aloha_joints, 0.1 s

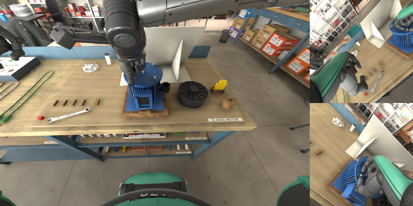R joints 126 19 -99 113 77 -78 89, 437 68 177, 0 0 -100, 99 14 0, 8, tips 18 30 105, 18 63 107, 6 44 73, -10 40 65, -21 39 59. L joints 121 96 -74 129 98 -88 25, 375 327 275, 0 0 -100, -98 18 0, 11, tips 17 -28 107, 18 -66 108, 6 -43 74, -10 -40 66, -22 -39 59. Torso joints 226. Base. Head -2 43. Camera 144 -2 410, 63 -2 -78, -3 -100 1
[2.118, 1.675, -1.287, 2.247, 1.713, -1.532, 0.431, 0.12, 0.017, -0.028, 0.107, 0.018, -0.066, 0.108, 0.006, -0.043, 0.074, -0.010, -0.040, 0.066, -0.022, -0.039, 0.059, 2.195, 0.331, -1.722, 1.968, 1.338, -1.357, 1.550, 0.09, 0.018, 0.030, 0.105, 0.018, 0.063, 0.107, 0.006, 0.044, 0.073, -0.010, 0.040, 0.065, -0.021, 0.039, 0.059, 0.226, 0.000, 0.000, 0.000, -0.034, 0.749]

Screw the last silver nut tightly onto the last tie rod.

[2.120, 1.672, -1.285, 2.246, 1.714, -1.535, 0.433, 0.12, 0.017, -0.028, 0.107, 0.018, -0.065, 0.108, 0.006, -0.043, 0.074, -0.010, -0.040, 0.066, -0.021, -0.039, 0.059, 2.151, 0.440, -1.704, 1.996, 1.356, -1.163, 1.183, 0.11, 0.017, 0.028, 0.106, 0.018, 0.066, 0.108, 0.006, 0.044, 0.075, -0.010, 0.040, 0.066, -0.021, 0.039, 0.059, 0.226, 0.000, 0.000, 0.000, -0.033, 0.749]
